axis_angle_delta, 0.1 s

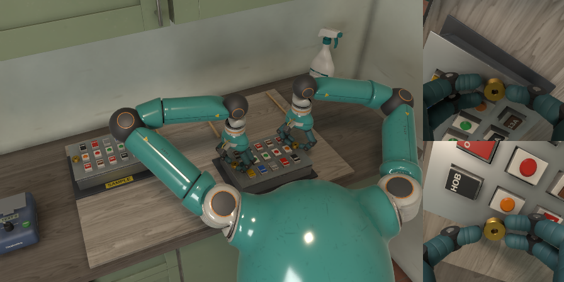R 398 -36 991, 0 0 -100, 66 75 0, 23, tips 0 -21 130, 12 19 131, -12 20 131. L 319 173 992, 1 0 -100, 64 77 1, 24, tips 0 21 129, 12 -20 130, -12 -20 131. Base. Camera -562 257 1880, 75 -1 -66, -4 -100 -3

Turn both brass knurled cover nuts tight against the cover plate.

right position: 0.0 0.0 -0.2; rotation: -0.01 -0.02 1.00 29.0; gripper: 1.4; thumb: 0.0 0.5 0.0; index: 0.0 -0.5 0.0; middle: 0.0 -0.5 0.0
left position: 0.0 0.0 -0.2; rotation: 0.00 0.00 1.00 28.5; gripper: 2.0; thumb: 0.0 0.0 0.0; index: 0.0 0.5 0.0; middle: 0.0 0.6 -0.1
base: 0.0 0.0 0.0
